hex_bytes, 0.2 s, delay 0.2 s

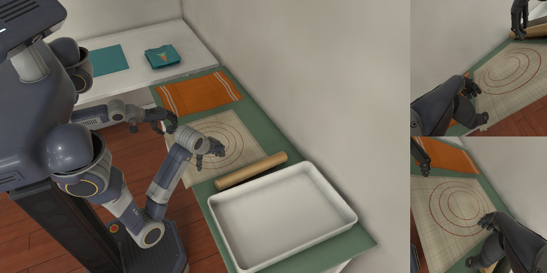R -38 799 643, -6 100 -5, 58 7 81, 80, tips 14 -1 124, 21 94 125, 4 94 126, -12 95 122, -27 92 108. L -205 826 842, 30 95 12, -88 33 -35, 45, tips 15 -17 124, 21 -77 126, 4 -77 125, -12 -78 122, -27 -80 109. Base. Camera 1681, -4 72 69, 100 6 0

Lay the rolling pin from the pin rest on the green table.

6E88667E37E37EC6332B38008008008008008008008008008008008008008008007EE8617E78E57FF801864800800800800800800800800800800800800800800800800800800
